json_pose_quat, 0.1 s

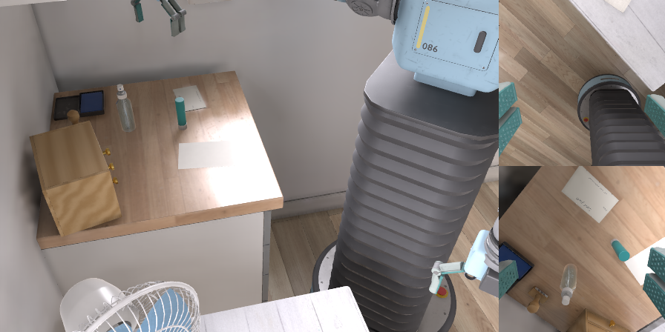R 207 -712 261, 0 0 -100, 0 100 0, 120. L 552 212 172, 0 0 -100, 0 -100 0, 120. Camera 1094 135 862, -62 -40 -68, -53 85 0
{"right": {"position": [0.207, -0.712, 0.261], "rotation": [0.001, 0.000, 1.000, -0.001], "gripper": 0.120}, "left": {"position": [0.552, 0.212, 0.172], "rotation": [0.000, -1.000, 0.000, 0.000], "gripper": 0.120}}

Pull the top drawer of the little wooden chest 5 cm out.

{"right": {"position": [0.207, -0.713, 0.260]}}
